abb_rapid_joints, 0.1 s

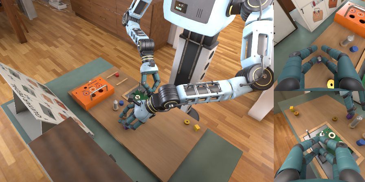R joints 5 33 -54 122 17 -48 97, 362 28 72, 43 61 -67, 82 -57 0, 0, tips 19 -6 130, 19 7 130, -19 6 131, -19 -7 131. L joints 42 33 -61 83 62 -41 76, 581 66 73, 43 -53 -73, -78 -63 0, 9, tips 19 12 131, 19 -13 131, -19 -12 131, -19 13 131. Torso joints 706. Base. Camera 875 367 665, -54 -46 -71, -68 73 5
T_ROB_R: MoveAbsJ [4.7,33.1,-54.2,121.7,17.2,-48.0,97.4], vmax, fine, tool0;
T_ROB_R: g_MoveTo 0.0;
T_ROB_R: Set_thumb [18.6,-5.8,130.1];
T_ROB_R: Set_index [18.6,7.4,130.1];
T_ROB_R: Set_middle [-18.6,6.4,130.6];
T_ROB_R: Set_ring [-18.6,-6.7,130.6];
T_ROB_L: MoveAbsJ [42.2,33.4,-61.1,83.0,61.7,-41.2,75.9], vmax, fine, tool0;
T_ROB_L: g_MoveTo 8.7;
T_ROB_L: Set_thumb [18.8,12.4,130.8];
T_ROB_L: Set_index [18.6,-12.5,131.0];
T_ROB_L: Set_middle [-18.6,-12.4,130.9];
T_ROB_L: Set_ring [-18.6,12.7,131.0];
Set_torso [706.1];
Set_base [0.0,0.0,0.0];

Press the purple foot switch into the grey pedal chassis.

T_ROB_R: MoveAbsJ [4.6,32.0,-54.7,120.8,16.3,-48.0,97.4], vmax, fine, tool0;
T_ROB_R: Set_thumb [18.6,-3.4,129.0];
T_ROB_R: Set_index [18.6,3.7,128.8];
T_ROB_R: Set_middle [-18.6,3.1,128.6];
T_ROB_R: Set_ring [-18.6,-3.4,129.4];
T_ROB_L: g_MoveTo 8.6;
T_ROB_L: Set_thumb [18.8,12.8,130.8];
T_ROB_L: Set_index [18.6,-12.8,131.1];
T_ROB_L: Set_middle [-18.6,-9.6,130.1];
T_ROB_L: Set_ring [-18.6,10.6,130.2];
Set_base [-0.1,0.2,0.0];
